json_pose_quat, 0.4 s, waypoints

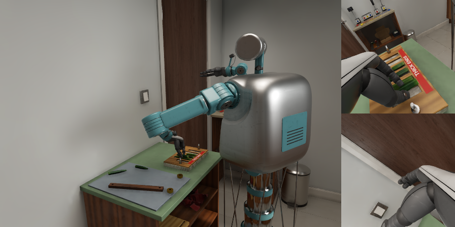R 463 -28 507, 37 93 -3, 90 -37 -23, 96, tips 15 -12 123, 21 106 124, 4 106 125. L 336 243 72, -29 -15 -95, -45 89 0, 4, tips 16 -32 125, 16 -59 126, 6 -44 69. Base. Camera -719 957 615, 83 -51 -23, -53 -85 -4
{"right": {"position": [0.463, -0.028, 0.507], "rotation": [0.452, -0.638, -0.331, -0.528], "gripper": 0.096, "thumb": [0.015, -0.012, 0.123], "index": [0.021, 0.106, 0.124], "middle": [0.004, 0.106, 0.125]}, "left": {"position": [0.336, 0.243, 0.072], "rotation": [0.160, 0.230, -0.959, 0.040], "gripper": 0.004, "thumb": [0.016, -0.032, 0.125], "index": [0.016, -0.059, 0.126], "middle": [0.006, -0.044, 0.069]}, "base": [0.000, 0.000, 0.000]}

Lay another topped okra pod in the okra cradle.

{"left": {"position": [0.338, 0.241, 0.056], "rotation": [0.161, 0.208, -0.964, 0.041], "gripper": 0.000, "thumb": [0.017, -0.038, 0.123], "index": [0.017, -0.054, 0.124]}}
